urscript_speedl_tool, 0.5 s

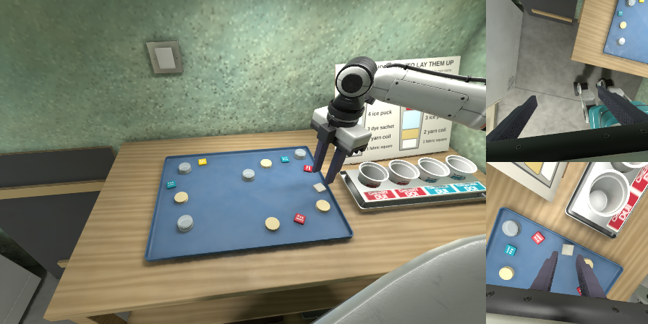R 214 423 408, 1 100 0, 43 -1 -90, 38. L -373 65 26, 0 100 0, 88 0 47, 128. Base. Head -28 43. Camera 491, 0 68 73, 100 0 0

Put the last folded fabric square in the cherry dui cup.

speedl(in_tool([-0.004, 0.000, 0.017, 0.00, 0.00, 0.00]), a=5) # right
rq_move(179) # right
speedl(in_tool([0.000, 0.000, 0.000, 0.00, 0.00, 0.00]), a=5) # left
rq_move(0) # left
set_base([0.000, 0.000, 0.000])
set_head([0.00, 0.00])
